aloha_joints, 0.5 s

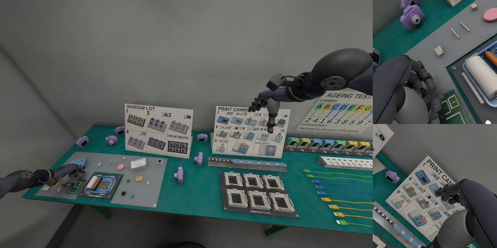R joints -4 119 20 126 94 -58 50, 451 -307 387, 0 0 -100, 100 0 0, 96, tips 15 -12 123, 21 106 124, 4 106 125, -13 107 122, -28 104 102. L joints 65 77 -101 77 128 -23 -41, 499 508 20, -2 -9 -100, -97 24 0, 6, tips 17 -32 106, 18 -62 108, 6 -43 74, -10 -40 66, -22 -39 59. Torso joints 741. Base. Camera 134 -9 657, 76 -8 -65, -11 -99 0
[1.132, 1.341, -1.762, 1.336, 2.229, -0.396, -0.723, 0.06, 0.017, -0.032, 0.106, 0.018, -0.062, 0.108, 0.006, -0.043, 0.074, -0.010, -0.040, 0.066, -0.022, -0.039, 0.059, -0.066, 2.075, 0.345, 2.199, 1.649, -1.011, 0.868, 1.00, 0.015, -0.012, 0.123, 0.021, 0.106, 0.124, 0.004, 0.106, 0.125, -0.013, 0.107, 0.122, -0.028, 0.104, 0.102, 0.741, 0.000, 0.000, 0.000]

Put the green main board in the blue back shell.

[1.099, 1.325, -1.748, 1.316, 2.259, -0.381, -0.757, 0.05, 0.017, -0.034, 0.106, 0.018, -0.059, 0.108, 0.006, -0.043, 0.075, -0.010, -0.040, 0.066, -0.021, -0.038, 0.059, -0.067, 2.075, 0.345, 2.199, 1.649, -1.011, 0.869, 1.00, 0.015, -0.012, 0.123, 0.021, 0.106, 0.124, 0.004, 0.106, 0.125, -0.013, 0.107, 0.122, -0.028, 0.104, 0.102, 0.741, 0.000, 0.000, 0.000]
